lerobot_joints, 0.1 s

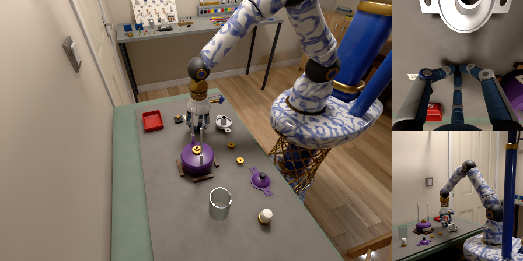R joints 18 34 0 100 0 45 -63, 517 -143 37, 1 0 -100, 69 72 0, 12, tips 0 -14 147, 11 6 147, -14 8 146. Torso joints 529. Base. Camera 804 342 567, -35 -62 -70, -86 51 -2
{"j1.pos": 17.6, "j2.pos": 34.2, "j3.pos": 0.4, "j4.pos": 99.9, "j5.pos": -0.5, "j6.pos": 45.5, "j7.pos": -63.1, "grip.pos": 9, "thumb_x.pos": 0.0, "thumb_y.pos": -13.8, "thumb_z.pos": 146.7, "index_x.pos": 11.1, "index_y.pos": 6.1, "index_z.pos": 146.9, "middle_x.pos": -13.9, "middle_y.pos": 7.9, "middle_z.pos": 146.4, "t1.pos": 529.5, "forward.pos": 0.0, "left.pos": 0.0, "turn_left.pos": 0.0}

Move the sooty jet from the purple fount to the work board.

{"j1.pos": 17.6, "j2.pos": 34.3, "j3.pos": 0.4, "j4.pos": 99.9, "j5.pos": -0.5, "j6.pos": 45.5, "j7.pos": -63.1, "grip.pos": 13, "thumb_x.pos": 0.0, "thumb_y.pos": -17.8, "thumb_z.pos": 146.7, "index_x.pos": 14.1, "index_y.pos": 8.1, "index_z.pos": 146.9, "middle_x.pos": -16.9, "middle_y.pos": 9.9, "middle_z.pos": 146.4, "t1.pos": 529.5, "forward.pos": -0.1, "left.pos": -0.1, "turn_left.pos": 0.0}
